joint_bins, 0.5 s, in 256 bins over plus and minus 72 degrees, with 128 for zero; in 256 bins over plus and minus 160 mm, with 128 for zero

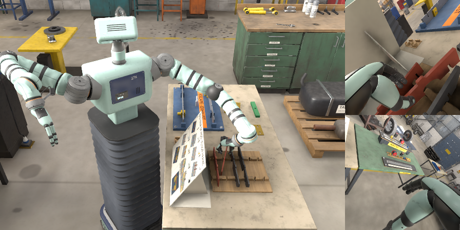R joints 73 147 -63 134 135 -62 26, 258 -429 435, 0 0 -100, 100 0 0, 81, tips 13 -10 103, 18 89 104, 3 90 105. L joints 54 47 -62 49 147 -128 -85, 429 354 80, -9 11 -99, 78 62 0, 28, tips 13 -19 104, 18 -60 105, 4 -60 105. Torso joints 399. Base. Camera 1257 -578 1151, -67 48 -57, 58 82 0

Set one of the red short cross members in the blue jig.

128 128 128 128 128 128 128 255 128 128 128 128 128 128 128 128 128 126 123 129 120 122 131 121 89 128 128 128 128 128 128 128 128 128 128 128 128 128
